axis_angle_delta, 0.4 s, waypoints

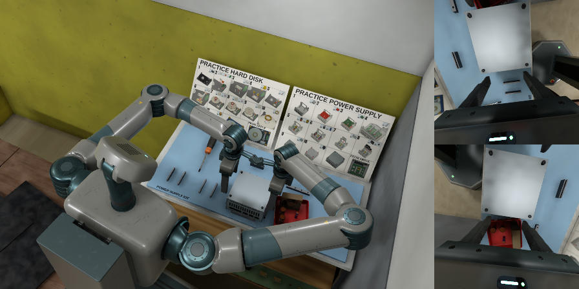R 518 -297 111, 0 2 -100, 99 14 0, 89. L 493 -113 112, 0 1 -100, -99 -14 0, 94. Base. Camera -365 -507 1496, 55 29 -78, 51 -86 4

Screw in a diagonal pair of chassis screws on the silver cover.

right position: -0.6 -1.0 3.1; rotation: -0.08 0.00 1.00 8.3; gripper: 4.2
left position: 1.4 -0.4 2.8; rotation: 0.00 0.00 1.00 22.4; gripper: 5.0
base: 0.0 0.0 0.0
